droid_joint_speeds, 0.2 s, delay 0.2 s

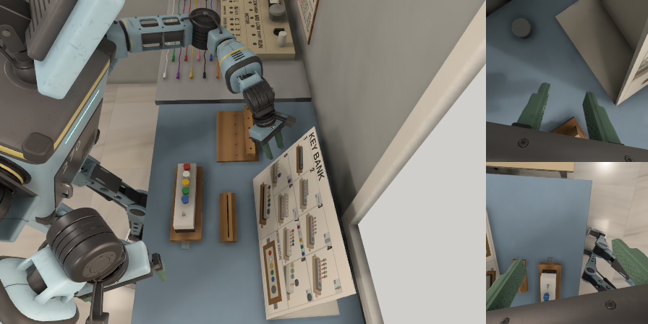R joints 138 68 -86 119 -70 107 -66, 394 -331 304, 0 -1 -100, -87 -50 0, 110. L joints 106 40 -90 91 72 -66 22, 614 190 81, 34 -14 -93, -53 -85 -6, 44. Torso joints 418. Base. Camera 609 -436 920, -9 55 -83, 98 19 2

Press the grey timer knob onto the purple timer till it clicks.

[0.00, 0.00, 0.00, 0.00, 0.00, 0.00, 0.00, 0.00, -0.09, -0.36, 0.01, -0.98, 0.08, 0.47, -0.12, 0.60, 0.000, 0.000, 0.000, 0.00]
